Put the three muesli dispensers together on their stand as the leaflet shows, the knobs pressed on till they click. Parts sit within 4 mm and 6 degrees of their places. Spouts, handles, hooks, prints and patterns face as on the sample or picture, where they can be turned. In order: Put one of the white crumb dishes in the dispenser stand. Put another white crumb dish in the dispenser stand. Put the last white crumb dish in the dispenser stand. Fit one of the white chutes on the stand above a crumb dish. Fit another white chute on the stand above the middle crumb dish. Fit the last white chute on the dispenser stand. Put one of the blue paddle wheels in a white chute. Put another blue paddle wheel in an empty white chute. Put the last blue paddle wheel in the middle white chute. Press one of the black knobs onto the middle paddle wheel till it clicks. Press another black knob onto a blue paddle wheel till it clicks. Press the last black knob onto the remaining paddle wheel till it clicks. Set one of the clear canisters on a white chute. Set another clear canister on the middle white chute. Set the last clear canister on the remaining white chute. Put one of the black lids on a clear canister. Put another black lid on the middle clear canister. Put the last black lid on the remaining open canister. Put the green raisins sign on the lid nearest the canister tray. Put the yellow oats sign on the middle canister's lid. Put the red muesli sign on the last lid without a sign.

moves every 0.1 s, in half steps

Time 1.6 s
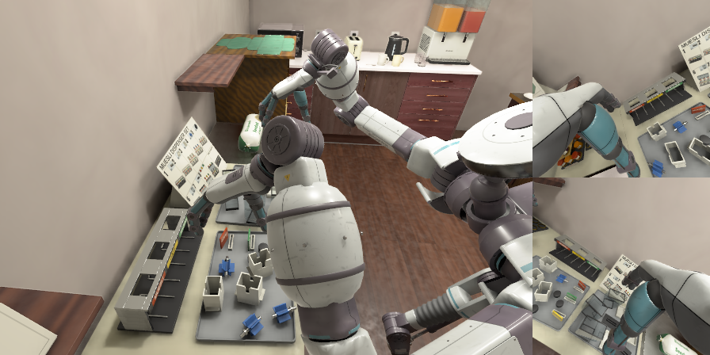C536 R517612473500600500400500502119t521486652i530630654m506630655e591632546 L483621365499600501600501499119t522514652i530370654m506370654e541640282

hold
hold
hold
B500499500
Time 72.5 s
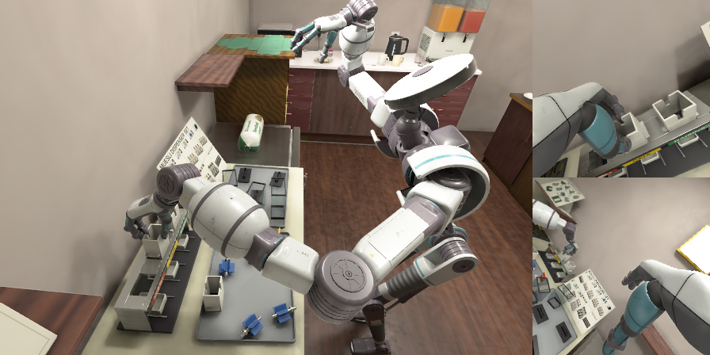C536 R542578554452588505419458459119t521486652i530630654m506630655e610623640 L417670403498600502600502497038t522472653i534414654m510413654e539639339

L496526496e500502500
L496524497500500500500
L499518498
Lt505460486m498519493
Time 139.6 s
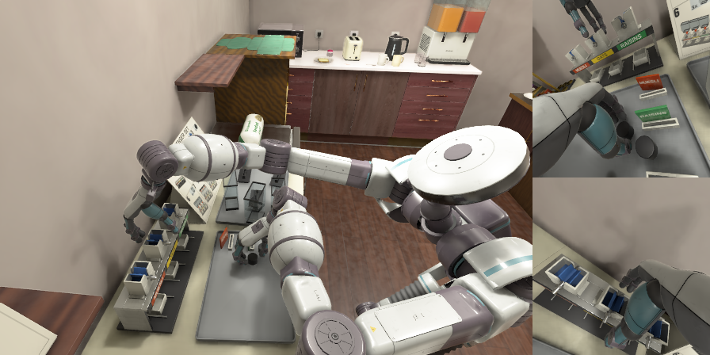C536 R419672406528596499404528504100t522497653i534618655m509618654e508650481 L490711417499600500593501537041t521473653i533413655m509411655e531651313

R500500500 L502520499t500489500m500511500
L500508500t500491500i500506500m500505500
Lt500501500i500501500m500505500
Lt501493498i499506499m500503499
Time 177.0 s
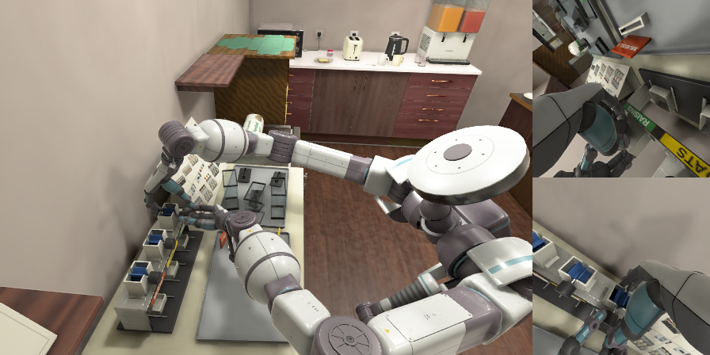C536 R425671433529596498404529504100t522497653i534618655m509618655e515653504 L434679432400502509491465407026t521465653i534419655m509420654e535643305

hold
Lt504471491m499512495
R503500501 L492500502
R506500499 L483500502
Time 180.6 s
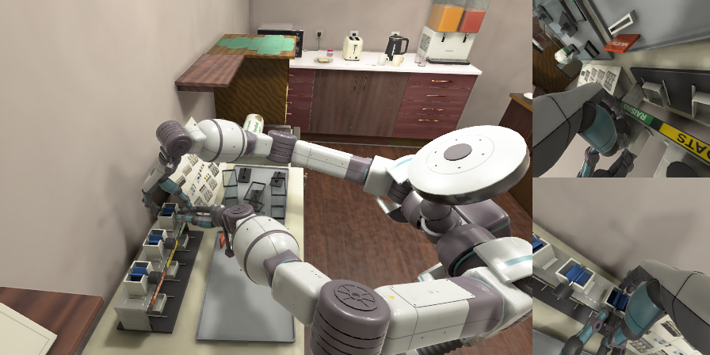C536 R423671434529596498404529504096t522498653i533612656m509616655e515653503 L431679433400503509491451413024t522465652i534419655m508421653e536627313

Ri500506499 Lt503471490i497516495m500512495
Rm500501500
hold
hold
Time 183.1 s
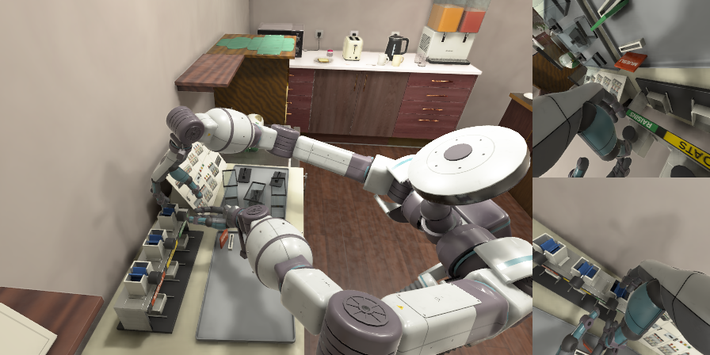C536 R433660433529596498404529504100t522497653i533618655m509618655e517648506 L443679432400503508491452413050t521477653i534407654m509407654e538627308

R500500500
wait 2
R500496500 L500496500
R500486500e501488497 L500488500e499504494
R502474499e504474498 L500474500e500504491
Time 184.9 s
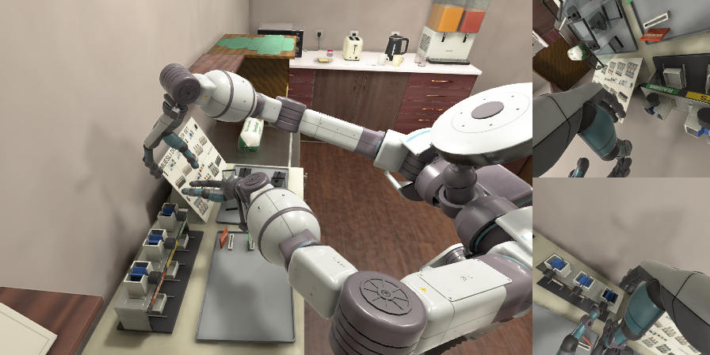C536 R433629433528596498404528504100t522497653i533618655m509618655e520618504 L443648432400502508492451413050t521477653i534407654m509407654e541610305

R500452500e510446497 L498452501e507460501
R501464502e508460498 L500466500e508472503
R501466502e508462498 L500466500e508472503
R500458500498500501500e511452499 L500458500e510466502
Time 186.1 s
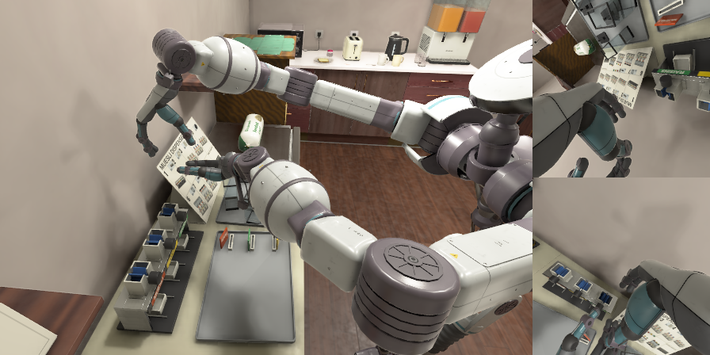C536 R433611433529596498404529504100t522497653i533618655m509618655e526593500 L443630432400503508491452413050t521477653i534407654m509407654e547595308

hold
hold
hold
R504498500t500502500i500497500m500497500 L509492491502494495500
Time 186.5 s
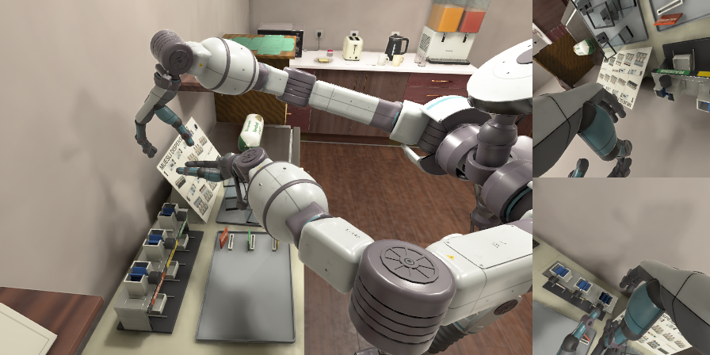C536 R433612433529596498404529504100t522497653i533618655m509618655e526593500 L442631432400503508491452413050t521477653i534407654m509407654e547596308

Rt500506500i500494500m500494500 L512488479504488491500
Rt500509500i500491500m500490500 L516482465508480485500
R501502502t499509500i501495500m500495500 L520480454512474479500
R511512513499498503500t499504500i501495500m500495500 L522472451513470478500
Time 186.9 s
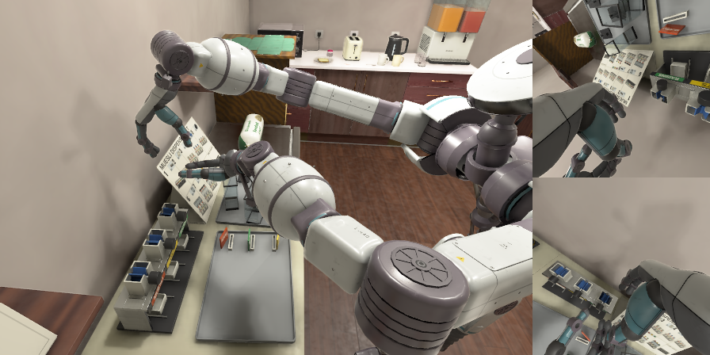C536 R433612433529596498404529504084t522505653i533610655m509610655e526593500 L445628425401513496498457410050t521477653i534407654m509407654e549592305

R522526529500496504500t500503500 L524476450513470478500
R531550554499496507500t500508500i499494500m500494499 L525476452512470479500
R539562568498494510500t500499500i500499500m500499500 L523474453511470477500
R543574577499492512500t500501500i500499500m500499500 L521476453512470476500
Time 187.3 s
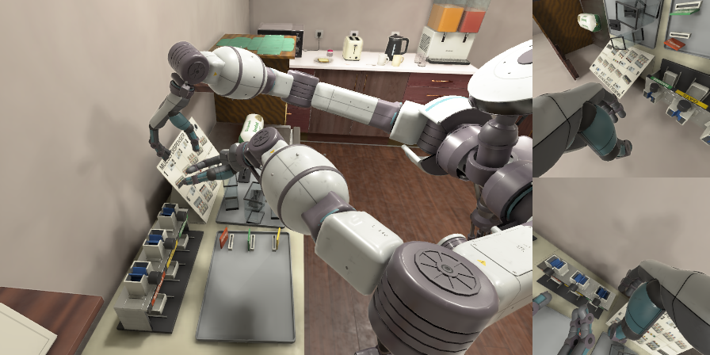C536 R438621442524597499403524501074t521511654i533605655m509606654e532600515 L451624413407530478511465407050t521477653i534407654m509407654e551588301

R545574576498492510500t500498500i500502500m500502501 L520476452512470476500
R546572573500492509500m500501500 L520476447512468476500
R546572573500492509500 L522474446513468478500e514470488
R546574573498492510500 L520476447513470478500
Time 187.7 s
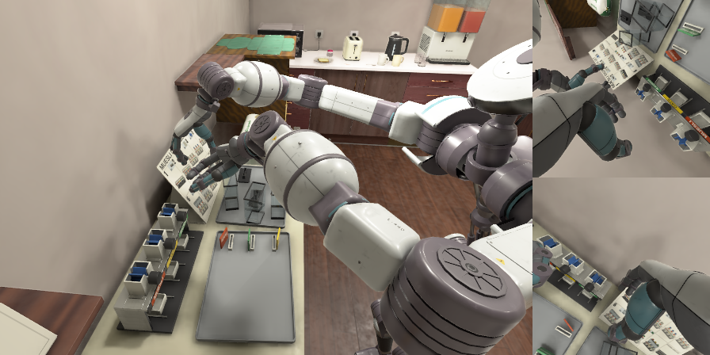C536 R447637458516599501401516495077t521509654i534607655m509607655e545609536 L456620402420547463526471408050t521477653i534407654m509407654e554583298

R547576575498492510500 L520476447511470477500
R545574576498492510500 L519476448511470477500
R544574574498492510500 L520474450512468476500
R544574574498492510500 L518478446512468476500
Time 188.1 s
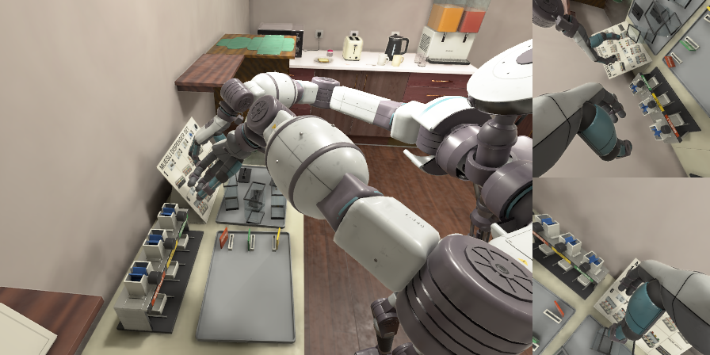C536 R456652473508600500401508489078t521509654i533607655m509607654e562616552 L461616391438563453540474412050t521477653i534407654m509407654e557579295

R546574573499492512500 L518478446513470478500e514480488
R545574571498492510500 L519478444515470481500
R542572566498492510500 L520476443518470487500
R529564548 L520480443521470494500
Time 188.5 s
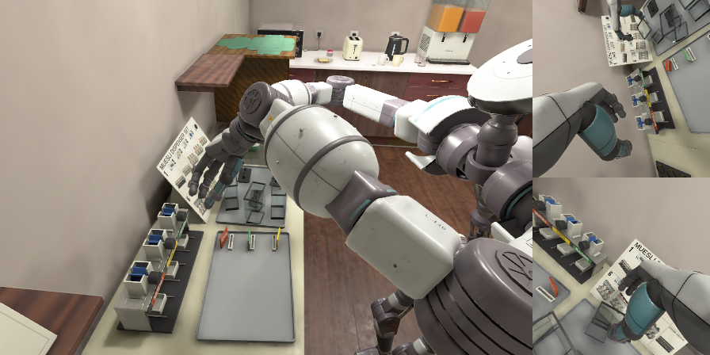C536 R465668488501600500401501483078t521509654i533607655m509607654e581619564 L466612380458575450555477420050t521477653i534407654m509407654e561577290

R515550526499498503500 L520480443526470498500
R504528507 L520480441527470500500e538504447
R500512500 L521482440526470498500
L522478442525470501500
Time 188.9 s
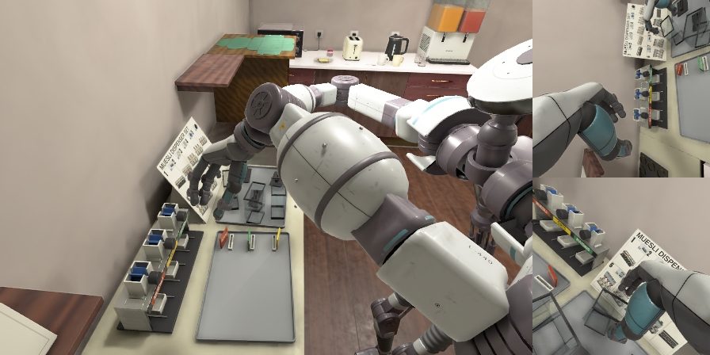C536 R466675491499600500402499482078t521509654i533607655m509607654e585619566 L471609368468585457571491430050t521477653i534407654m509407654e568578280

L523478444525470501500
L523480444525470501500
L522480442527470500500e546506453
L522482442526470498500
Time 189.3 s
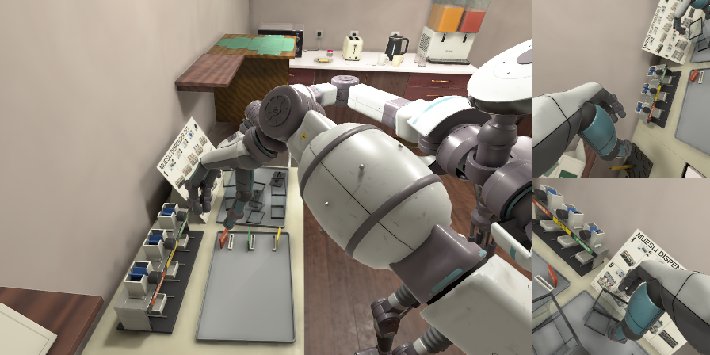C536 R467675491499600499402499483078t521509654i533607655m509607654e585620566 L476605357476592468584504446050t521477653i534407654m509407654e577581270

L523480439524470499500
L524482441525472501500
L524482441525472501500
L524482441527470500500
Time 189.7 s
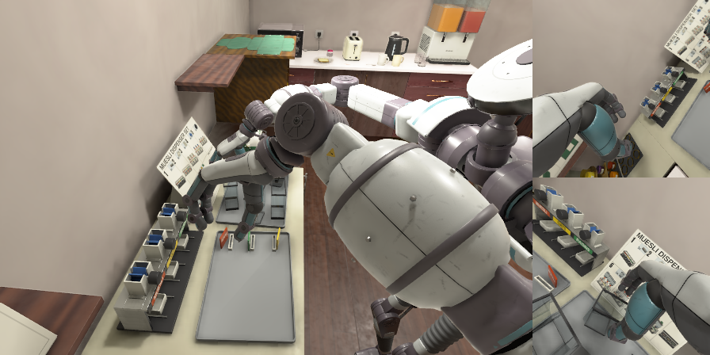C536 R466675491499600500402499483078t521509654i533607655m509607654e585620566 L482601345481596481593512467050t521477653i534407654m509407654e587584261

L525480443527470500500e547508465
L523480444525470501500e550504466
L521482445522472500500
L518486455520478499500
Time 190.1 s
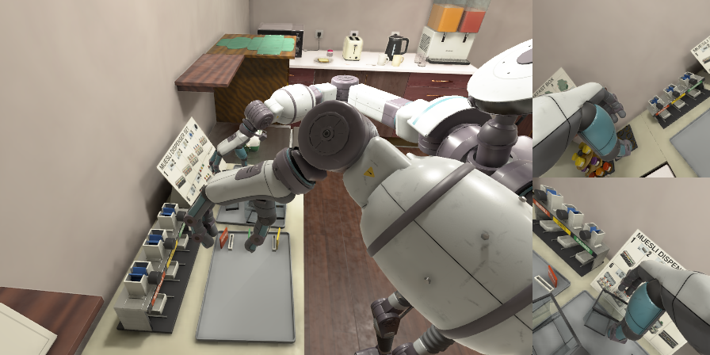C536 R466675491499600500402499483078t521509654i533607655m509607654e585619566 L487597334483598495598517490050t521477653i534407654m509407654e597586254

L513492469513484500500
L506496486506492499500
hold
L498500501
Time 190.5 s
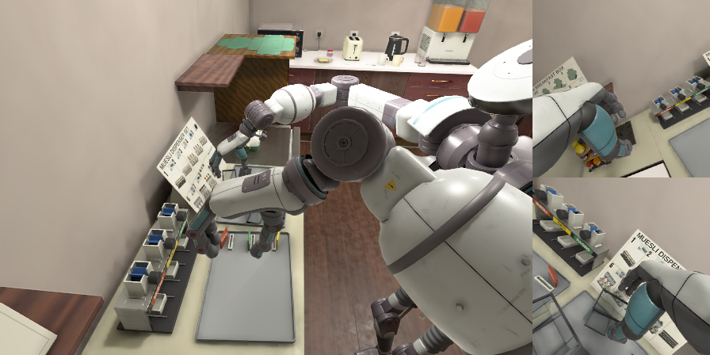C536 R467675491499600500402499483078t521509654i533607655m509607654e585619566 L489596329483599501599517498050t521477653i534407654m509407654e600587251

hold
hold
hold
R493508504
R486514507
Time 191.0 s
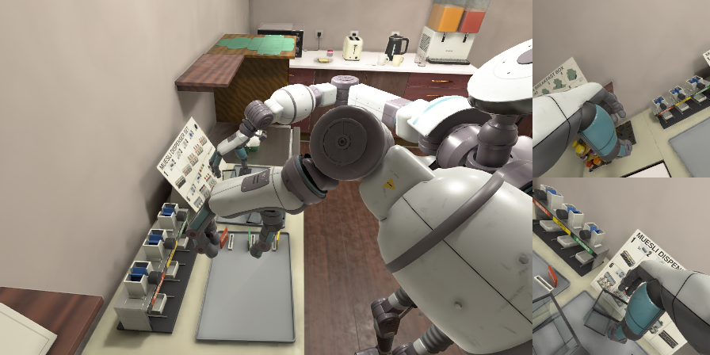C536 R466675491499600500402499483078t521509654i533607655m509607654e585620566 L489596329483599501599517498050t521477653i534407654m509407654e600587251

R487514506
R495506503500498500500
hold
hold
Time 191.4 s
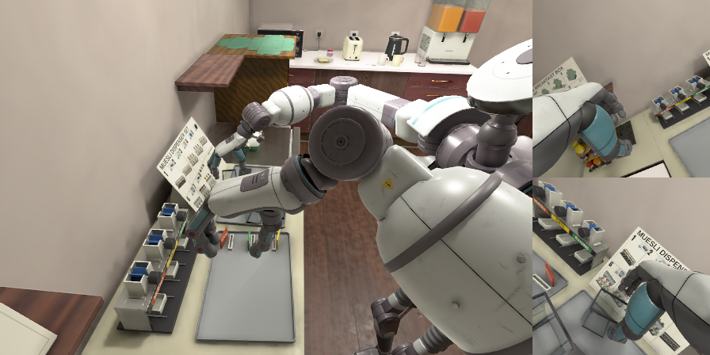C536 R464677492500600500402499482078t521509654i533607655m509607654e584620566 L488596330483599500599517498050t521477653i534407654m509407654e600587251

R500516500i500498500m500498500
R500534500t500504500i500495500m500495500
R500540500t500507500i500492500m500491500
R500528500t500511500i500490500m500490500
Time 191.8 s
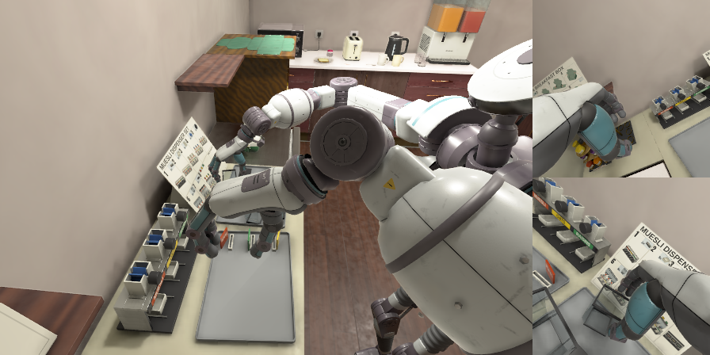C536 R465682492500600500402500482070t521512654i533603655m509603655e584621566 L489596330483599500599517498050t521477653i534407654m509407654e600587251

R500516500t500510500i500489500m500489500
Rt500510500i500495500m500495500
Rt500502500i500495500m500495500
Rt500501499i500498499m500498499
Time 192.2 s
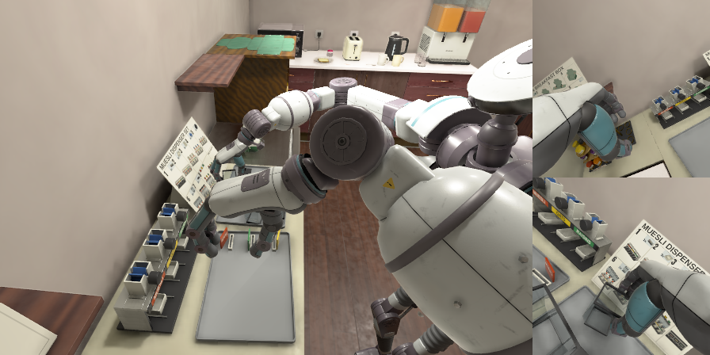C536 R465684492499600500402499482053t521520654i534594655m509594655e584622566 L489596330483599500599517498050t521477653i534407654m509407654e600587251

Rt501510498i500493499m500494498
Rt502520496i499490498m500491497
Rt502523496i499490499m499491498
Rt501524495i499488498m499488497
R500494500t501523496i499487498
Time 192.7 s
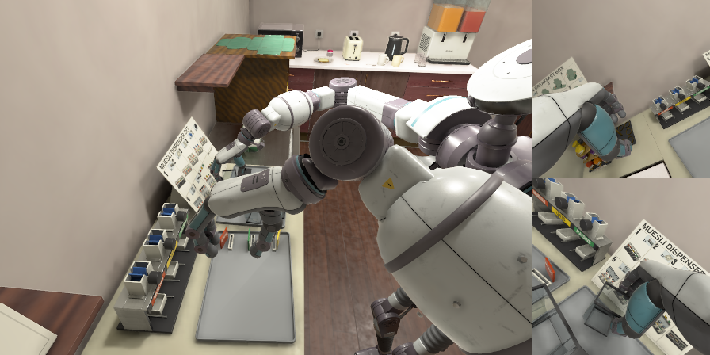C536 R464684492500600500402499482050t522522653i534593654m509592654e584622566 L488596330483599500599517498050t521477653i534407654m509407654e600587251

R500476500e497490499
R498454496e495484498
R494428483500502500500
R487412464500504500500
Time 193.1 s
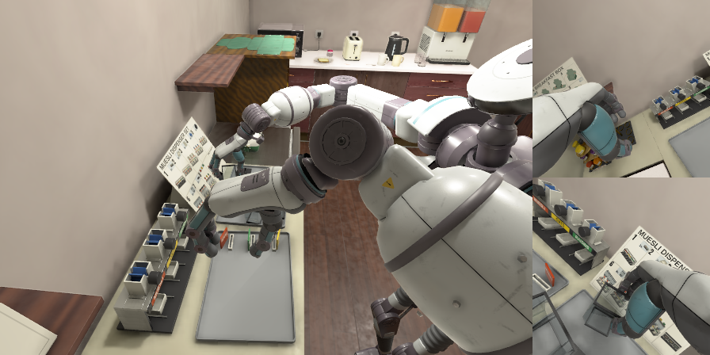C536 R464676491499600500402499482050t521522653i534592654m509592654e583619565 L489596330483599500599517498050t521477653i534407654m509407654e600587251

R479406445499504503500
R474410435497504504500
R471414429497506504500
R471414429499506503500e438484462
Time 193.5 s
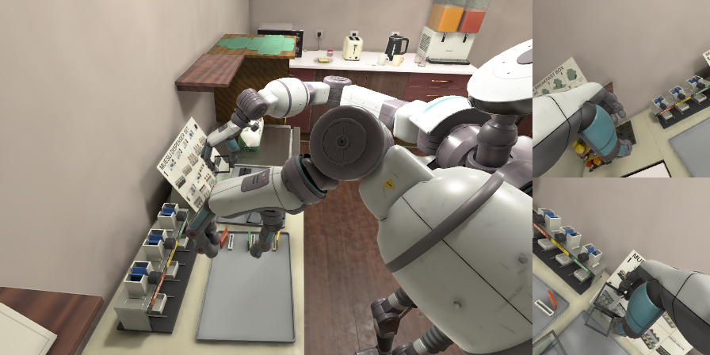C536 R459657479497600498401497486050t521522653i534592654m509592654e573618560 L489596330483599500599517498050t521477653i534407654m509407654e600587251

R473412428499506503500e436478458
R472414427497504504500
R469424420497504504500
R467432412497506504500
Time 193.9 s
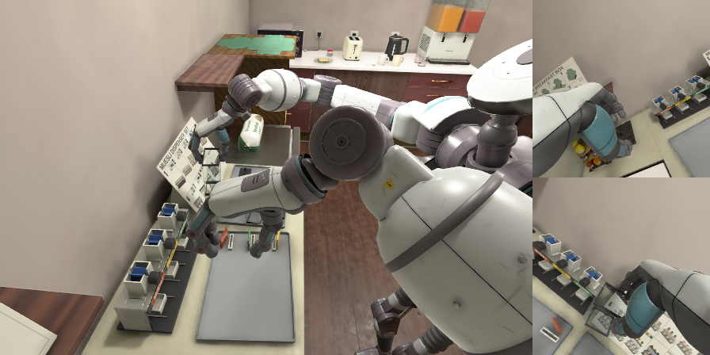C536 R453640463495600497401495489050t521522653i534592654m509592654e560614550 L489596330483599500599517498050t521477653i534407654m509407654e600587251

R465450403497506504500
R463462400498506505500
R461478396500506504500
R463486391498506505500
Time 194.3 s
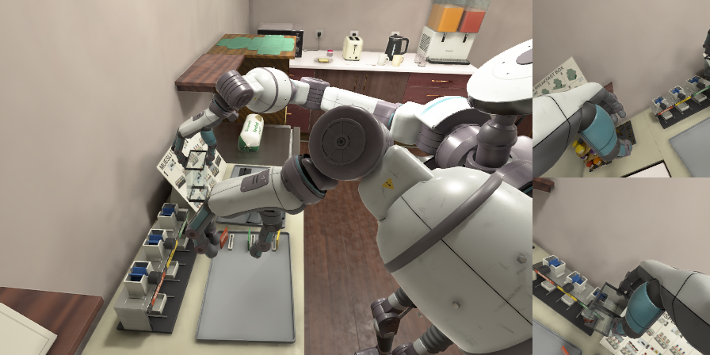C536 R447632445493600495400493493050t521522653i534592654m509592654e545612535 L488596330483599500599517498050t521477653i534407654m509407654e600587251

R463496391498506505500e439490419
R461498392498506505500
R461498392498504505500
R461498392497504504500
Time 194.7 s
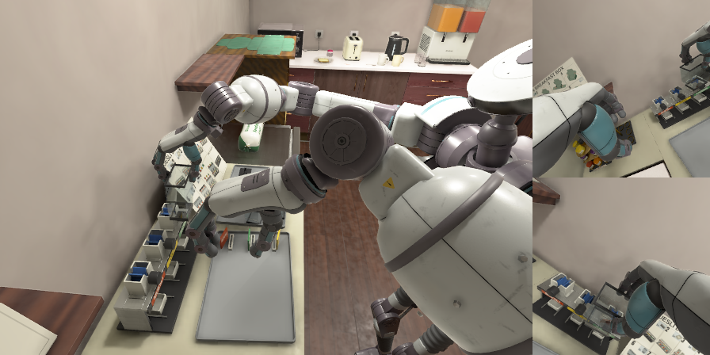C536 R438631420490599494401490498050t521522653i534592654m509592654e532610517 L489596330483599500599517498050t521477653i534407654m509407654e600587251

R461500392498506505500
R461500392498506505500
R460500393498506505500
R458498394498506505500
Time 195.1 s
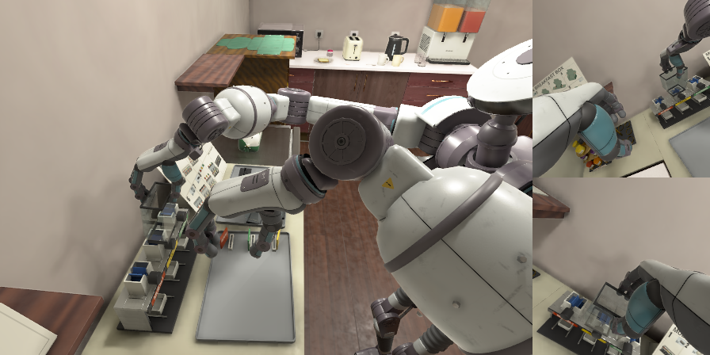C536 R429631397488599494401488502050t521522653i534592654m509592654e523609496 L488596330483599500599517498050t521477653i534407654m509407654e600587251

R459500395498504505500
R461506401498504505500
R472518431
R486528462
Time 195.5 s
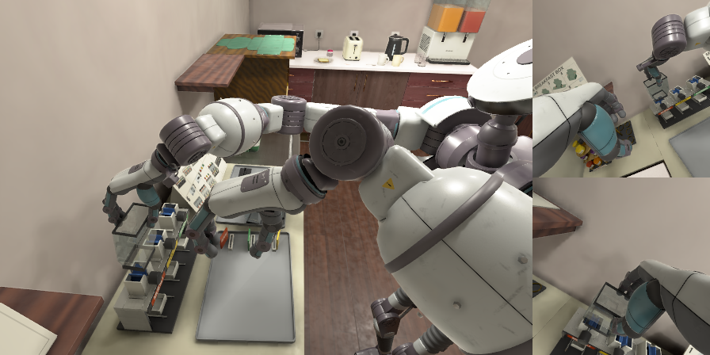C536 R422632377485599493401486505050t521522653i534592654m509592654e518607476 L488596329483599500599517498050t521477653i534407654m509407654e600587251

R494524492499502503500
hold
hold
hold
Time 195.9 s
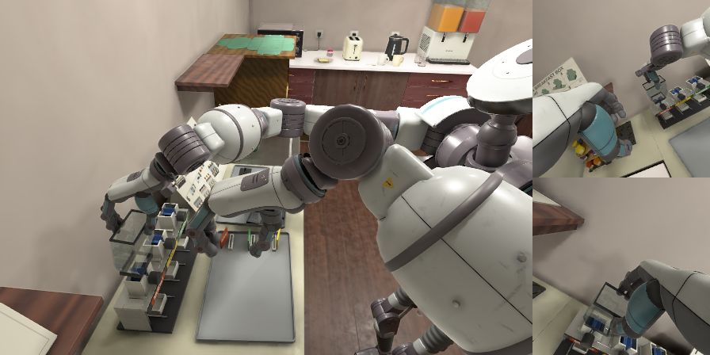C536 R421635377484599493401485506050t521522653i534592654m509592654e518609475 L488596330483599500599517498050t521477653i534407654m509407654e600587251

hold
hold
hold
hold
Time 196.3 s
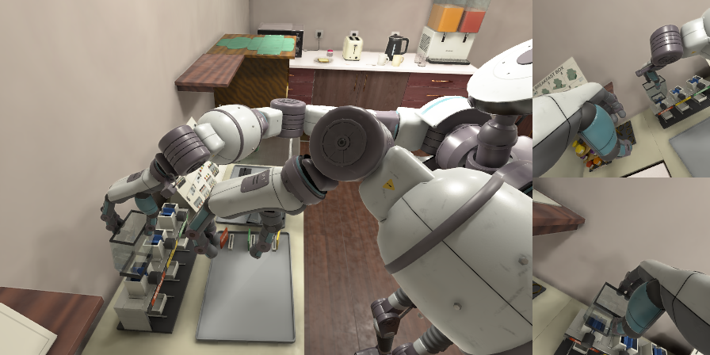C536 R421636376484599493401485506050t521522653i534592654m509592654e518609475 L488596329483599501599517498050t521477653i534407654m509407654e600587251

hold
hold
R502506499498498501500
R504516498
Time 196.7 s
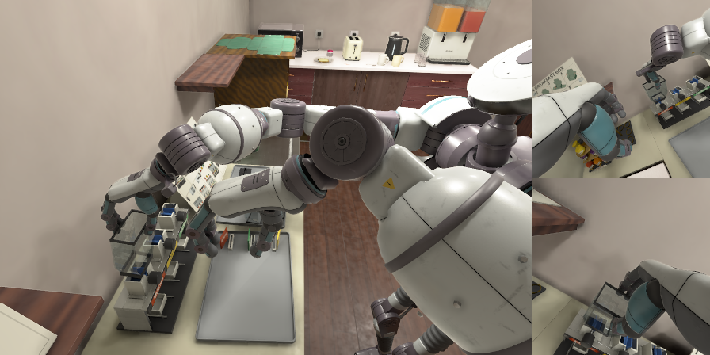C536 R421636376484598493401485506050t521522653i534592654m509592654e518609475 L489596330483599500599517498050t521477653i534407654m509407654e600587251

R502520499
R498514496498500501500
R495506494
R492504493501500497500
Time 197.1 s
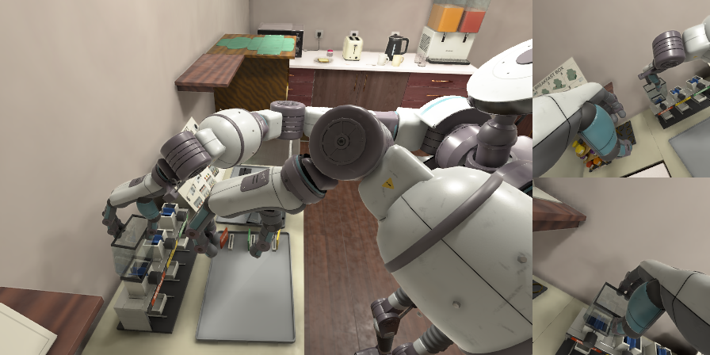C536 R421639376484598491401484505050t521522653i534592654m509592654e518611476 L488596330483599500599517498050t521477653i534407654m509407654e600587251

R487502493504498494500
R485502492504500491500
R482502491505500488500
R482502491505500488500
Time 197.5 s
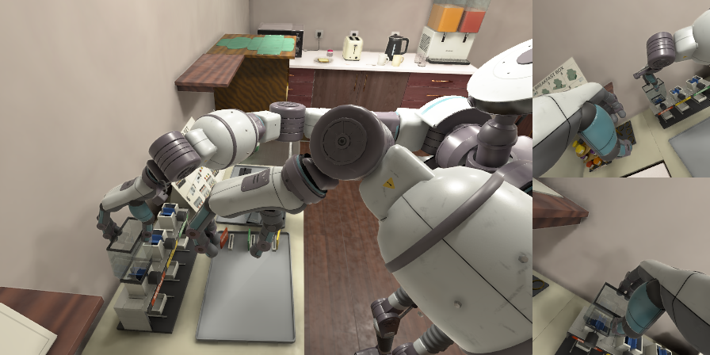C536 R418640374490599495401491505050t521522653i534592654m509592654e517610469 L489596330483599500599517498050t521477653i534407654m509407654e600587251

R483502493506500490500
R486504494504500491500
R492508497504500494500
R498512501
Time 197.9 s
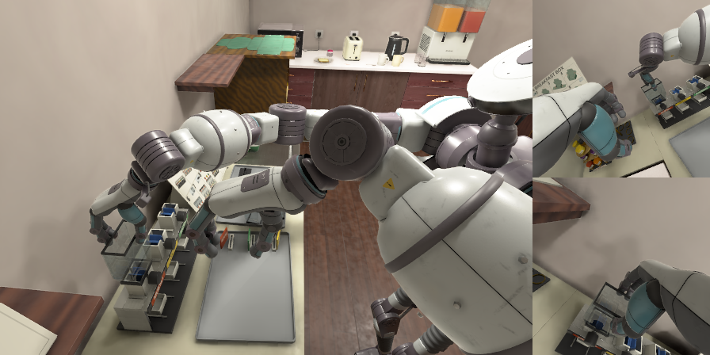C536 R416641373498600498400498504050t521522653i534592654m509592654e517608461 L489596329483599500599517498050t521477653i534407654m509407654e600587251

R501510502
R501504502500498500500
hold
R500502500500500500500
